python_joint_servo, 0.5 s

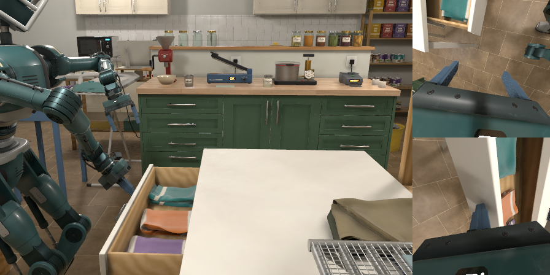R joints 82 18 -134 104 -160 64 34, 471 -94 743, 66 0 -75, 75 1 66, 0. L joints 88 66 -99 137 64 -72 -16, 376 210 918, 33 -9 -94, -94 1 -34, 99. Torso joints 383. Base. Camera 794 -1320 1312, -5 96 -28, 100 5 0
right.servo_j([1.437, 0.319, -2.336, 1.813, -2.792, 1.125, 0.600])
right.gripper.move(0.000)
left.servo_j([1.541, 1.159, -1.726, 2.391, 1.125, -1.263, -0.287])
left.gripper.move(0.099)
torso.move(0.383)
base.move(0.000, 0.000, 0.000)

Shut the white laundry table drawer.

right.servo_j([1.418, 0.301, -2.257, 1.550, -2.694, 0.934, 0.416])
left.servo_j([1.542, 1.159, -1.726, 2.390, 1.127, -1.262, -0.289])
